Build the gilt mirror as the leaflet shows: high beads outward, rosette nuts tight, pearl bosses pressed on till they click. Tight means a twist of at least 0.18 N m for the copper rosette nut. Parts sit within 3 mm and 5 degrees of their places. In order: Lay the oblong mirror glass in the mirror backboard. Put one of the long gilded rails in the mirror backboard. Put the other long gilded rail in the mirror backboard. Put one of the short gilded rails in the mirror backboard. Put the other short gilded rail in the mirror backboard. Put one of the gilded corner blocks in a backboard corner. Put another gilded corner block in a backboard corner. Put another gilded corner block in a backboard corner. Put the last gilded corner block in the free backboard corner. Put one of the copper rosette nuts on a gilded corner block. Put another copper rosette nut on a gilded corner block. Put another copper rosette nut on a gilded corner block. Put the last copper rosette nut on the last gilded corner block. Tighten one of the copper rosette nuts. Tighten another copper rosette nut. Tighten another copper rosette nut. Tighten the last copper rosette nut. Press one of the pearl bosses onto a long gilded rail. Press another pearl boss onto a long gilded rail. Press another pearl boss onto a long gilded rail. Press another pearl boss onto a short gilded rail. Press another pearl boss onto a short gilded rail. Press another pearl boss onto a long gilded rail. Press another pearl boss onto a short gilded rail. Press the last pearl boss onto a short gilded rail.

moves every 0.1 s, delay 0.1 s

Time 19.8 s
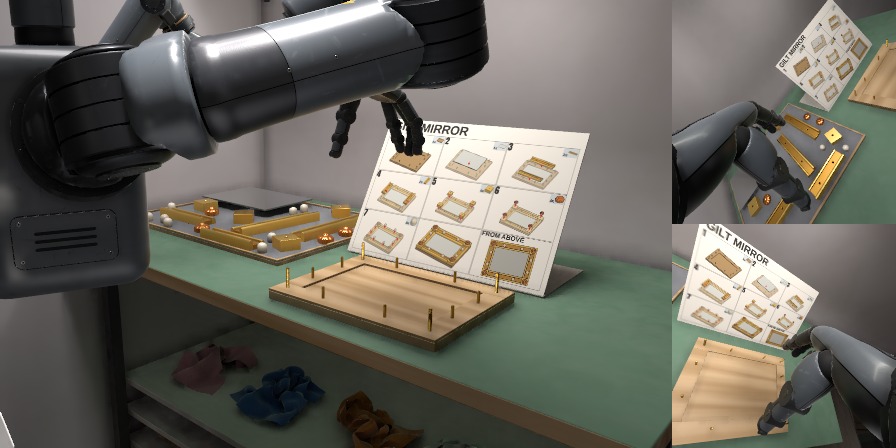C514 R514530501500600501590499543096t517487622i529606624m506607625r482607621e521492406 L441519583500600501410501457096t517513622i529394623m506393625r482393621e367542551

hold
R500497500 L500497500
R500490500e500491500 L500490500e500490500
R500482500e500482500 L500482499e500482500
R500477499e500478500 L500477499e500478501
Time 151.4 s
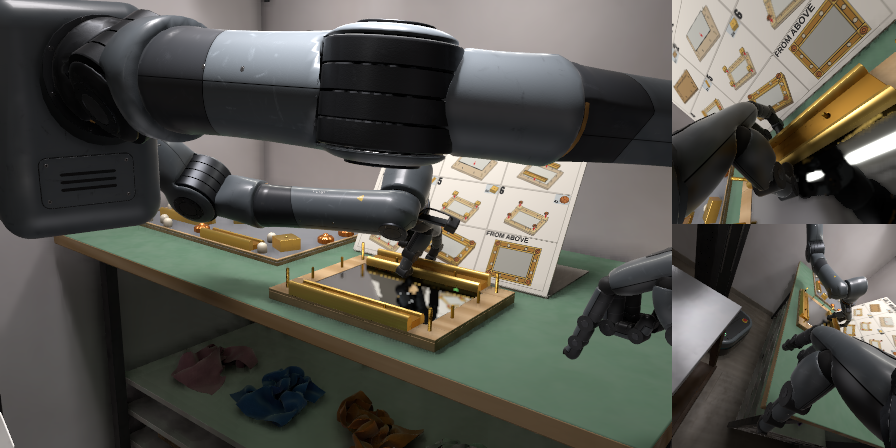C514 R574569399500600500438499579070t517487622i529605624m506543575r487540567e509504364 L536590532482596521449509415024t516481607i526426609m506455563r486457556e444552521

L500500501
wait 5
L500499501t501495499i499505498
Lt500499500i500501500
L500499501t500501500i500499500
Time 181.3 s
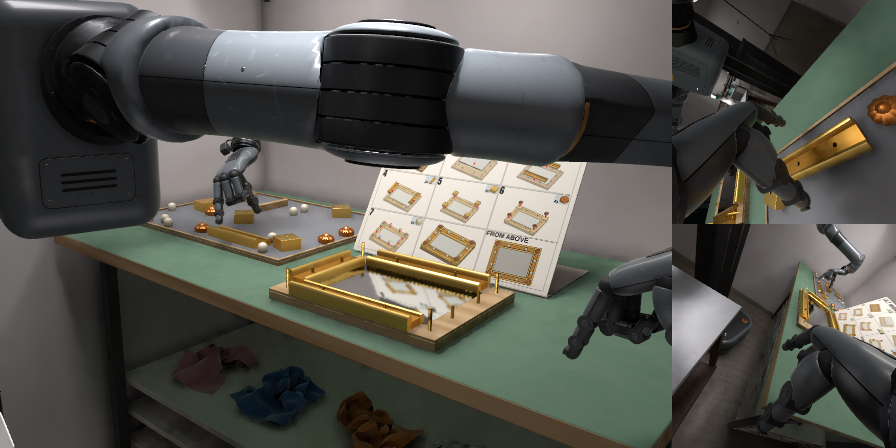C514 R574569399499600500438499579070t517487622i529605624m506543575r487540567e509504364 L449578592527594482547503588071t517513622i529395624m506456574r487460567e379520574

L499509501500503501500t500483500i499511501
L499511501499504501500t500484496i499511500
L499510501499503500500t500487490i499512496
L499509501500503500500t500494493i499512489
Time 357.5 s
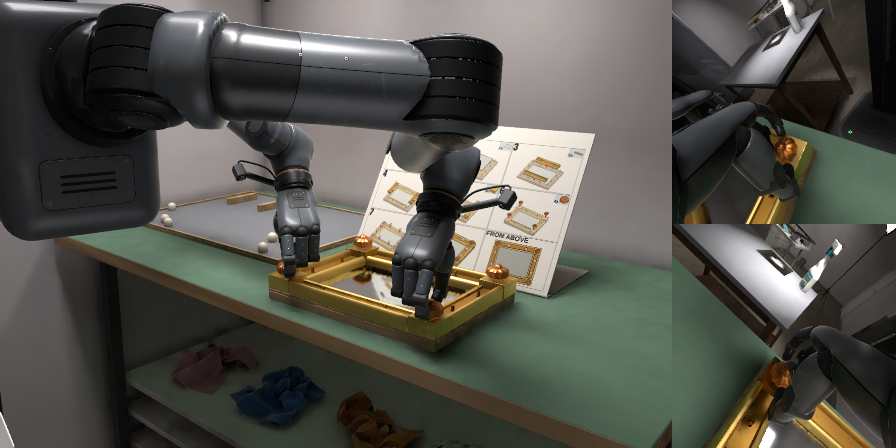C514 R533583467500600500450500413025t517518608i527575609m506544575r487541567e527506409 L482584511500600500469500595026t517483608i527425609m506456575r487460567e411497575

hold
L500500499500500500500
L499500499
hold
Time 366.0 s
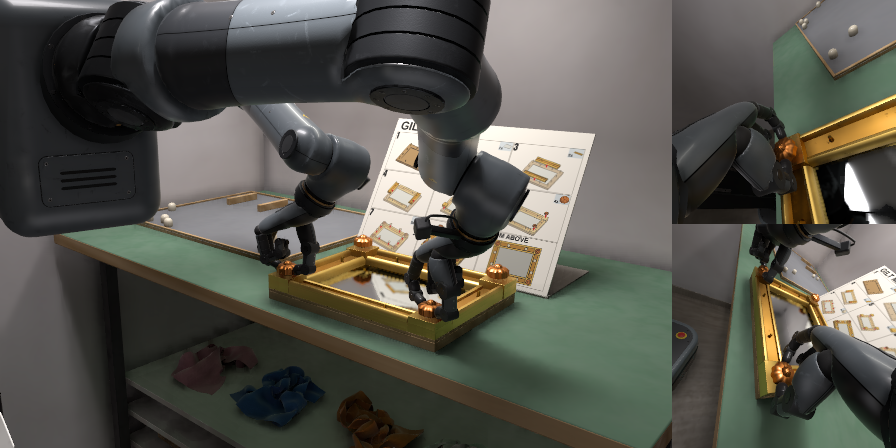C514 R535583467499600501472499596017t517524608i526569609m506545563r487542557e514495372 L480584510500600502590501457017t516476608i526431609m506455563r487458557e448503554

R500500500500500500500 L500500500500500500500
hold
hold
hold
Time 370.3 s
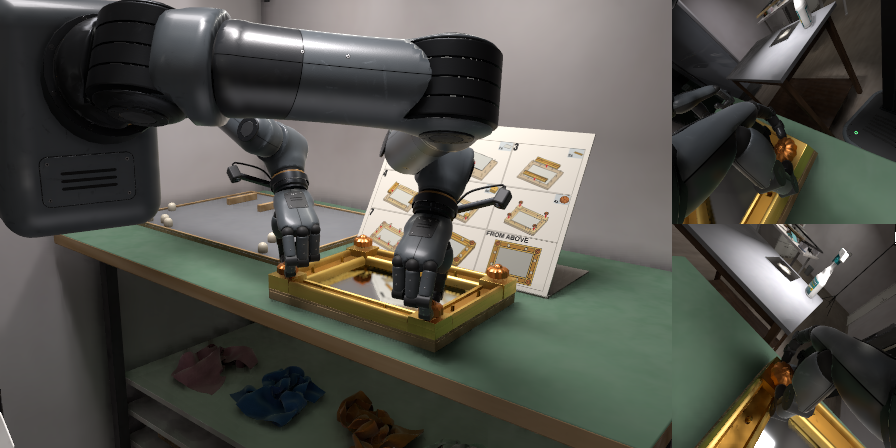C514 R533584467501600499453500412019t517522608i526570609m506543575r487541567e527506410 L482585511501600500466500594019t517478608i526429609m506456575r487460567e409497576

R500500500500513500500t502515495i499486494m500500497r500500497 L500500498500514500500t502484495i499514494r500500497
R500499500500527500500m500500497r500500497 L500500498500527500500m500500497r500500497
R500500501500541500500t503517494i499484493m500500497r500500497 L500500497500541501500t502482494i499515494m500500497r500500497e532510492
R501500501500551500500m500500497r500500497 L500500497500552501500m500500497r500500497
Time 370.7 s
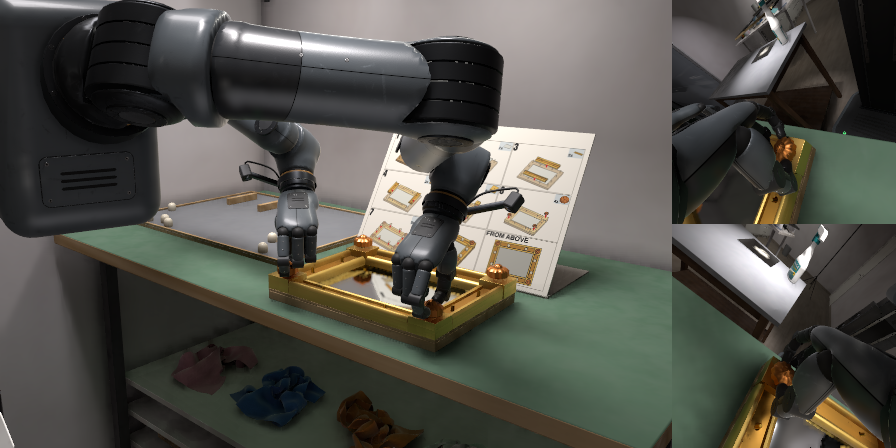C514 R533584467501600499429500430017t516523607i526569608m506544571r487541563e527506409 L482585511501600500495500600017t516476607i526431608m506456571r487460563e412500575

R501500501501555500500m500500497r500500497e497495472 L499500496500556500500m500500497r500500497
R501500500501556500500m500500497 L499500496500557500500m500500497r500500497e544509478
R502500500500556500500m500500497r500501497 L498500496500557500500e543503475
R502500500500556500500 L498500497501557500500m500500497r500499498e536501476
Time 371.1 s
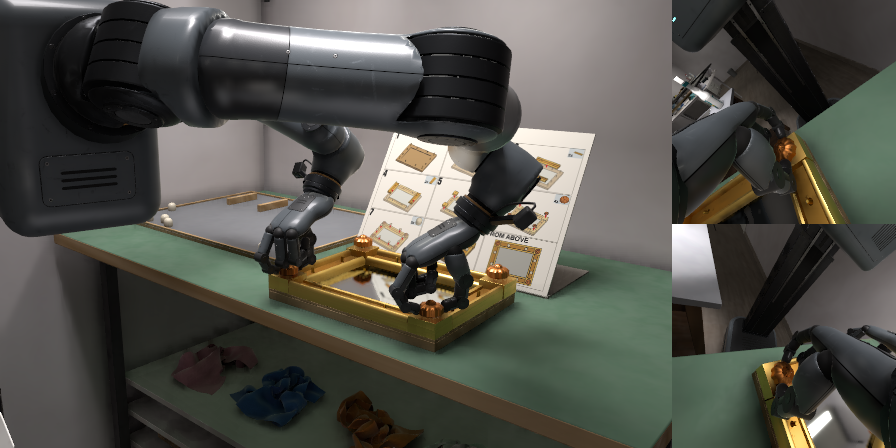C514 R534584467500600500400500507016t516523608i526569608m506544567r487541559e525505398 L482585511500600500571500570016t516476608i526431608m506456567r487460559e430504568

R502500499501555499500m500501498 L497500497501556500500
R502500499501555499500m500501498r500501499 L497500498501556500500e526499478
R502500499501553500500 L497500499501554500500t504483493m500499498r500499499
R502501498501548500500 L497500499501549500500e517492484
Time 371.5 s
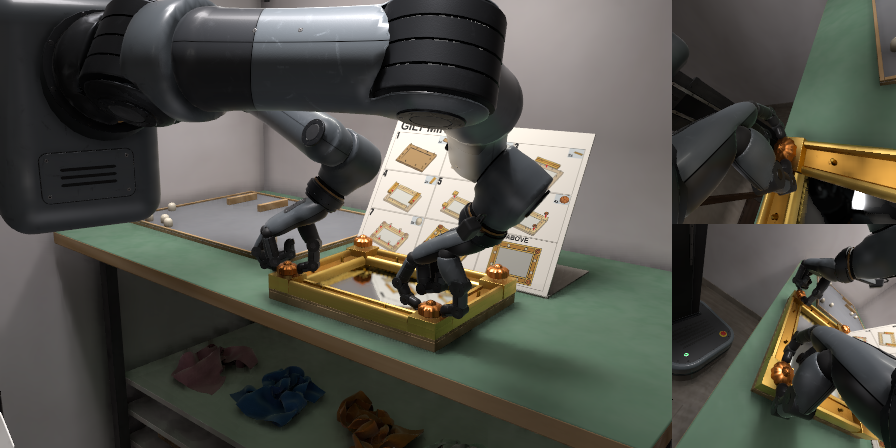C514 R535583467500600500440500580017t517523608i526569608m506545564r487542557e519499380 L481585510501600501600499492016t516476608i526431608m506456565r487459557e444505558

R501500499500529500500 L498500499501530501500
R500500500
L499500499500502500500
hold
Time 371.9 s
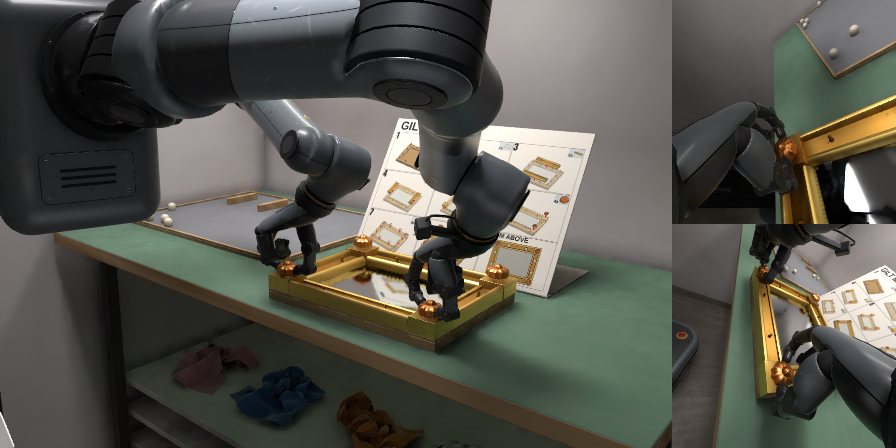C514 R535583467499600501472499596017t516523608i526569608m506545564r486542557e514494372 L481585510500600502591501458017t517476608i526431608m506455563r487458557e448503554

R500500500500500500500 L500500500500500500500
hold
hold
hold
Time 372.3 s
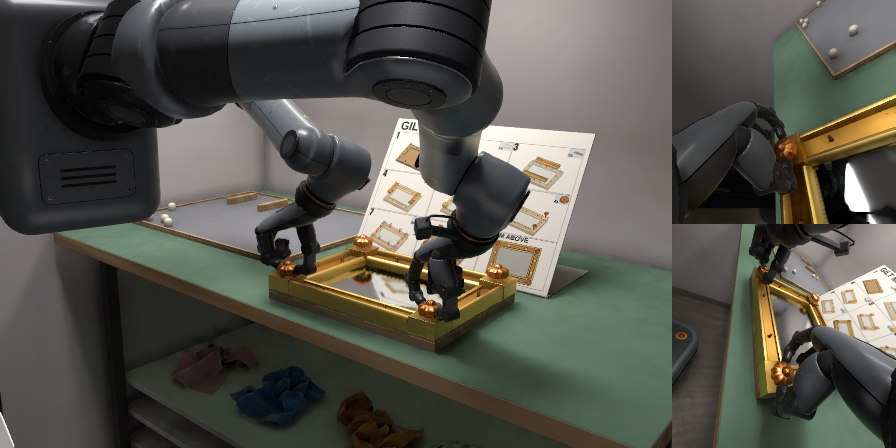C514 R535583467499600501472499596017t516523608i526569608m506545564r486542557e514494372 L481585510500600502591501458017t517476608i526431608m506455563r487458557e448503554

Rt503515495i499486494 Lt502485495i499514494r500499500
Rt501506498i499494498 L499500500t501494498i500506498
R500500501500500499500t500499500i500501500 Lt500501500i500500501r500501500
L499500499t500501500i500499500r500501500
Rt500498500i500502500 Lt500502500i500498500
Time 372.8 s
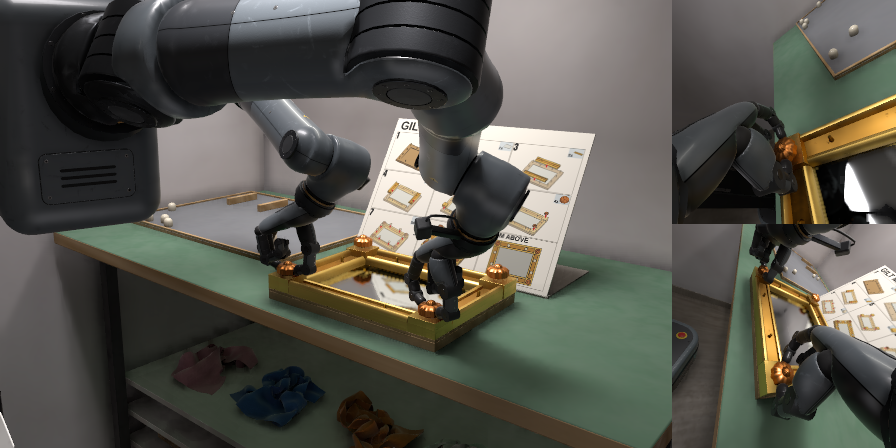C514 R536583467500600501472499596017t516523608i526569609m506545564r486542557e514494372 L480585510500600502591501457018t517477608i526430609m506455563r486458557e448503554

Rt500497500i500502500 Lt500502500i500498499
Rt500496500i500504500 Lt500504500i500496500
Rt500496500
Rm500499504r500499503 Li500498500m500501504r500501503
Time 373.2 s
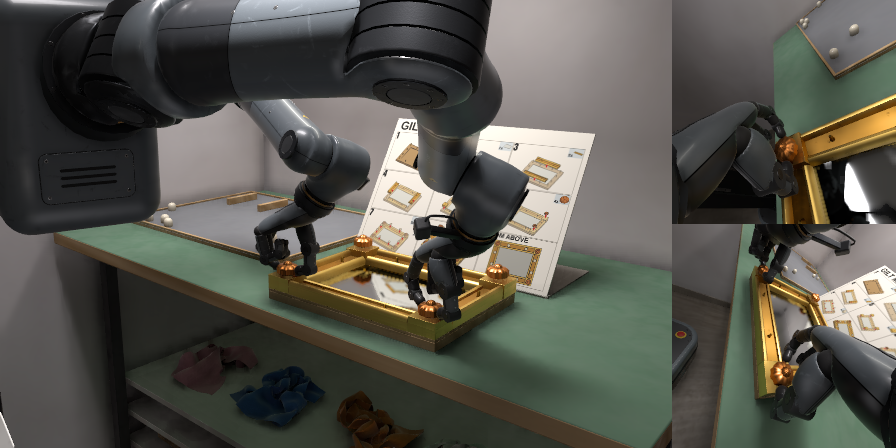C514 R536583467500600501472499596023t516519608i526572609m506545564r486542557e514494372 L480585510500600502590501457022t517480608i526427608m506455563r487458557e448503554

Rt501499500m500499507r500498506 Lm500502507r500501505
R500500500500499500500m500499507r500498506 Lm500502507r500501505
R500499500500490500500m500500506r500499506 L500499500500491500500m500500506r500501506
R499499500500479500500r500500504 L500498500500479500500m500499505r500500505
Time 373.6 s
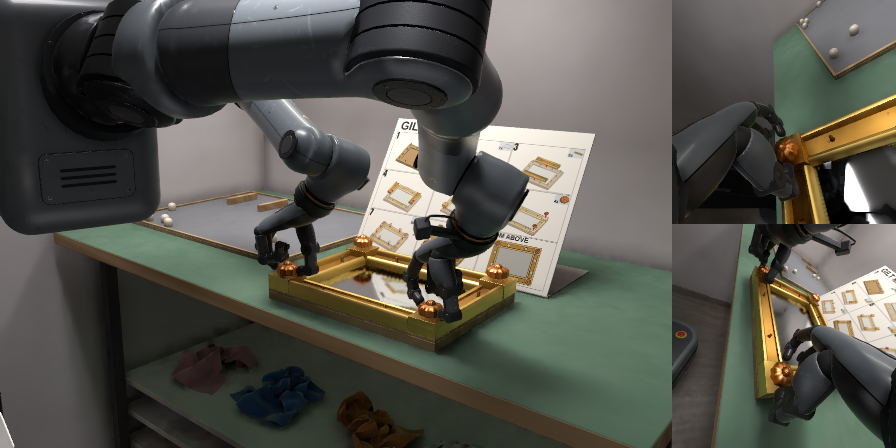C514 R536583467500600501471499596025t517517608i527574609m506543570r487540562e514494372 L480585510500600502590501457024t517482608i527425609m506457569r487459561e448503554

R499499501500465500500m500501503 L501498500500465500500
R498499502500452500500 L502499500500452500500t501500500r500500502e485503514
R497499502499445501500m500500501r500500501 L503500501499445500500
R497499501499444501500e517513543 L502500501499444500500
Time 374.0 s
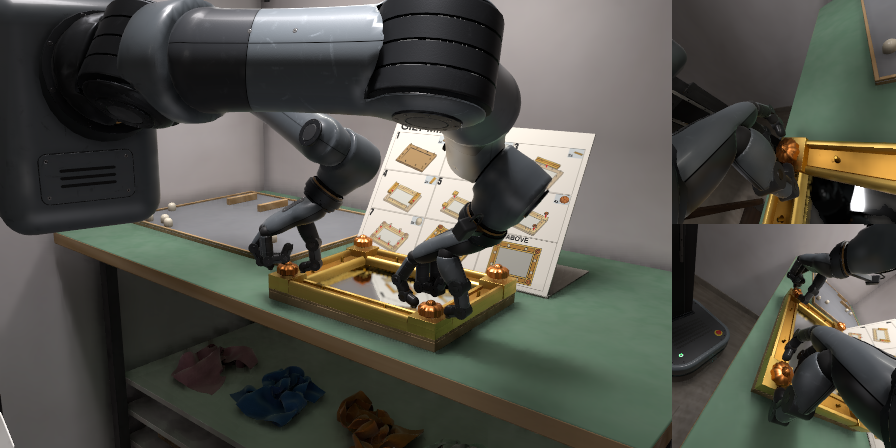C514 R535583467501600501428499569026t517517608i527575609m506544574r487540566e519500380 L481584510500600502600500507025t517482608i527425609m506456574r487460566e444504558

R497499501499444500500 L501500501499444500500e466500524
R497499500499443499500 L501499501499444500500
R498500499499443499500 L501499501500444500500e458492523
R498500498499444500500 L501500502500443500500
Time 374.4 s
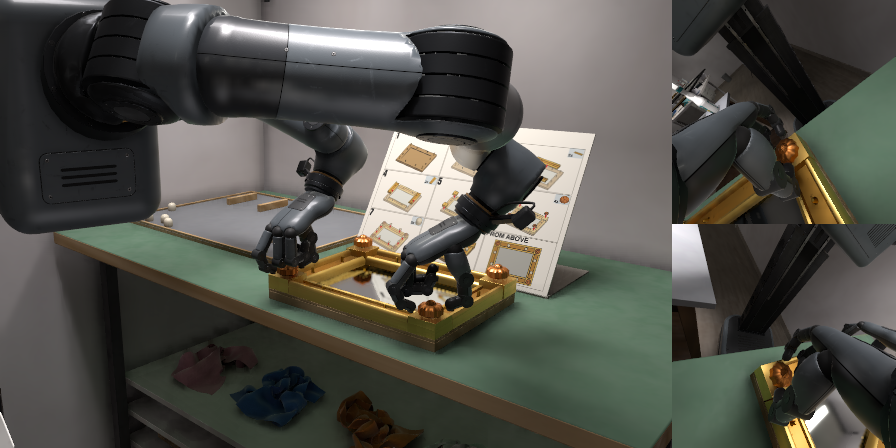C514 R534583468500600501401500490026t517517608i527575609m506544575r487540567e525505398 L482584510500600501559499580025t517482608i527425609m506456574r487460567e430504568

R499500498498446499500 L501501502499445499500e456486517
R499502498499448499500 L500503502499448499500
R499502498499462499500e501497511 L499502501499463499500
R499501499499483499500 L499499499499484499500
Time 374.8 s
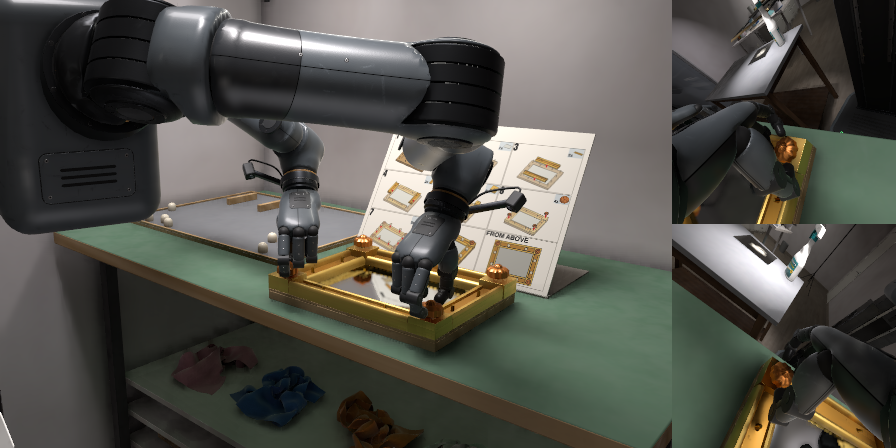C514 R533583467500600500440500420026t517517608i527575609m506544575r487540567e526507409 L482585512499600501480499598025t517482608i527425609m506456574r487460567e412499575

hold
hold
hold
hold
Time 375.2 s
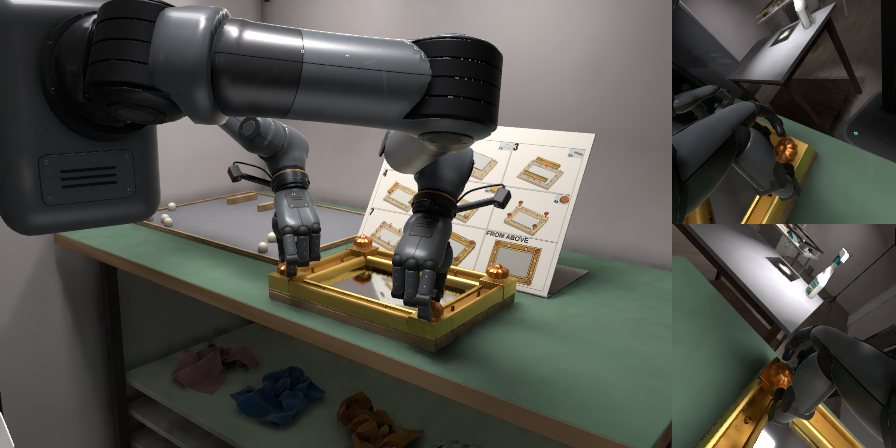C514 R533584467501600499453500412026t517517608i527575609m506544575r487540567e527506410 L482584511500600500466500594025t517482608i527425609m506456574r487460567e409497576

Rt501504499i500497500 Lt500496500i500503501
Rt500509499i499491500 Lt500491500i499508501
Rt500506500i500499500 Lt500495500i500501500
Rt501506499i500495498m500500498r500500498 L500500499t500496498i500503498m500500499r500500499
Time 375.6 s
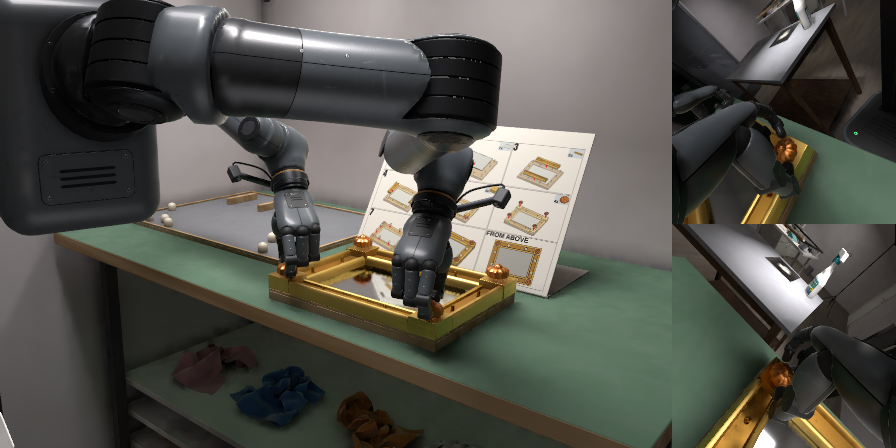C514 R533583467501600499453500412020t517521607i526571609m506544575r487540567e527506410 L482584511501600500467500594020t517479608i526429609m506456574r487460567e409497576

R500500499t501512497i499490495m500500497r500500497 Lt501491497i500508496m500500497r500500497
Rt502515495i499485493m500500497r500500497 Lt502484494i499514493
Ri499487494m500500497r500500497 Li499512495m500500497r500500497
Rt503517494i499484494m500500497r500500497 Lt502482494i499515494m500500497r500500497
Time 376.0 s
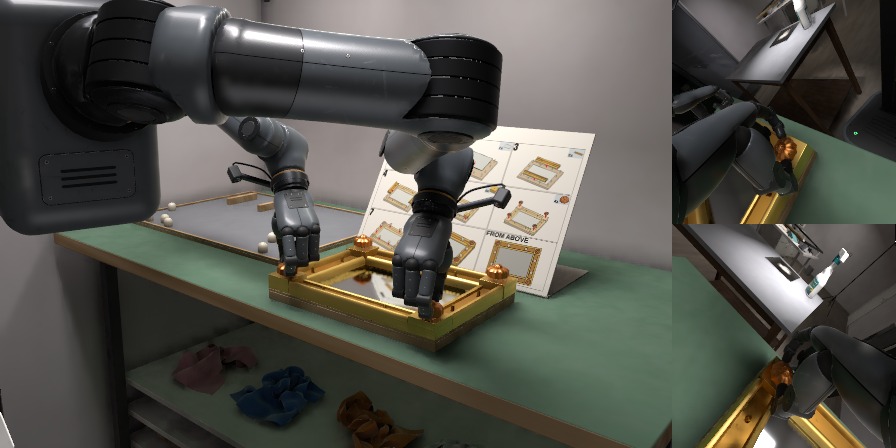C514 R533583467501600499453500412016t516524607i526569608m506544572r487540564e527506410 L482585512500600500467501594017t517477607i526431608m506456572r487460564e409497576

R499501499500503500500m500500497r500500497 L500500499500502500500m500500497r500500497
R500501499500512500500m500500497r500500497 L500500498500512500500m500500497r500500497
R500501500500525500500m500500497r500500497 L500501498500525500500m500500497r500500497e519507496
R500501501500540500500 L500501497500540500500
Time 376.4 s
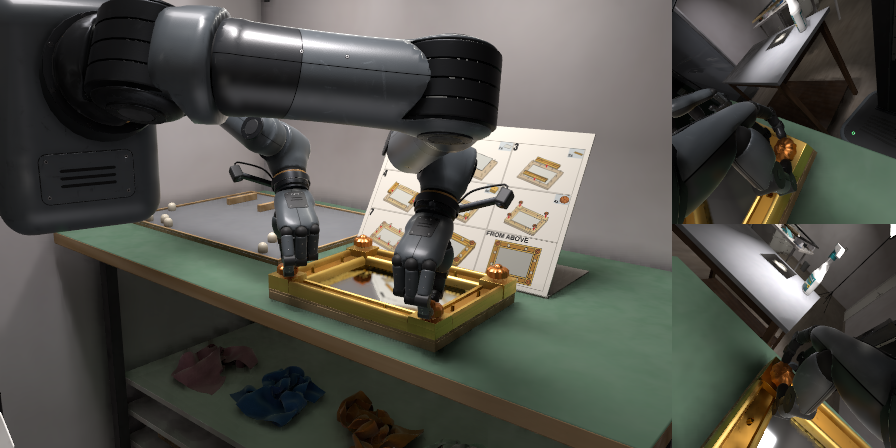C514 R533583467501600499446500416016t515524608i526568608m506544568r487540560e527506410 L482585511500600500474500597017t516476608i526431608m506456568r487460561e410498576

R501501501501551500500m500500497r500501498e498501480 L500501497501551500500m500500497r500499498
R501501501501555500500 L499501496500556500500
R501501501500556500500e495495468 L499501496500557500500e545509478
R502501501501557500500t506517493m500501499r500501499 L498501497500557500500m500499499r500499499e542505476
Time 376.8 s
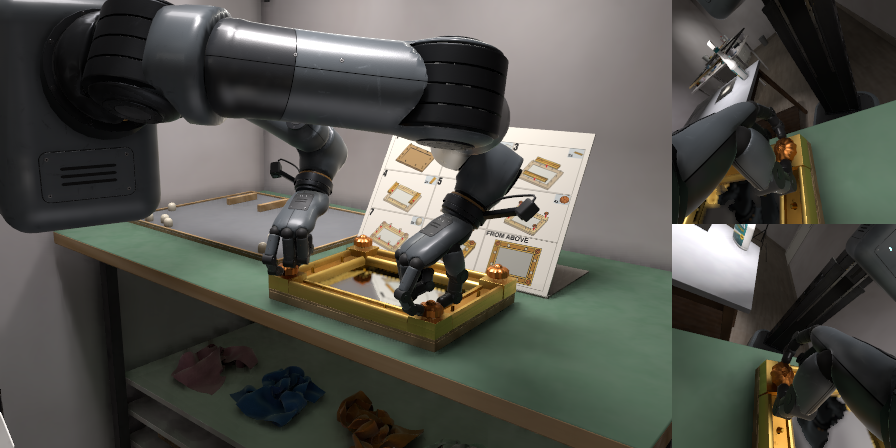C514 R534583467501600499404501472015t514524608i526568608m506544565r487541557e526506402 L482585511500600500543500590017t516476608i526431608m506456565r487459558e425504570

R502502500501556500500 L497501497501556500500
R502502500501556500500 L497501498501556500500e532501476
R502502499501556500500 L497501498501556500500
R502502498501555500500e480479462 L497501499501556500500e522495480
